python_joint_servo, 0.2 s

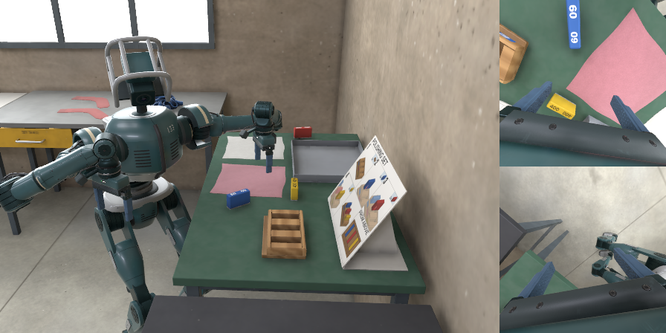R joints 89 63 -59 122 -74 116 -45, 347 -268 155, 0 -1 -100, -95 -31 0, 110. L joints 77 72 -50 122 -77 116 -58, 341 319 138, -1 0 -100, -94 35 1, 110. Torso joints 311. Base. Camera 1488 -669 830, -71 57 -42, 63 78 -1
right.servo_j([1.548, 1.097, -1.036, 2.137, -1.294, 2.016, -0.792])
right.gripper.move(0.110)
left.servo_j([1.345, 1.253, -0.870, 2.137, -1.349, 2.024, -1.018])
left.gripper.move(0.110)
torso.move(0.311)
base.move(0.000, 0.000, 0.000)

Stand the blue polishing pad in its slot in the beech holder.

right.servo_j([1.549, 1.096, -1.036, 2.138, -1.293, 2.018, -0.790])
left.servo_j([1.344, 1.256, -0.869, 2.139, -1.348, 2.022, -1.019])
base.move(0.005, 0.000, -0.031)
